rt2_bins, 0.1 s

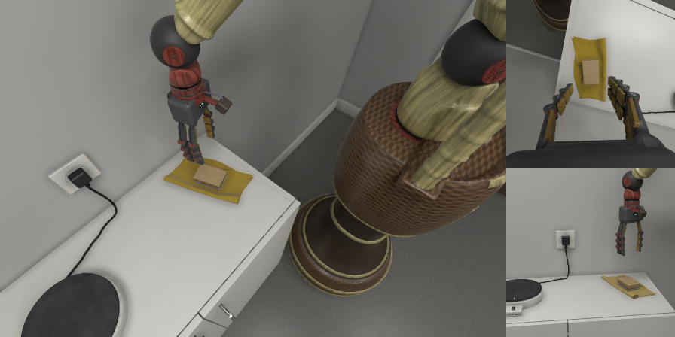R 439 420 174, 0 0 -100, -34 94 0, 75. Camera 67 654 703, 36 -42 -84, -76 -65 0

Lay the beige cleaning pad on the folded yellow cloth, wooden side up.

1 128 128 128 128 128 128 110
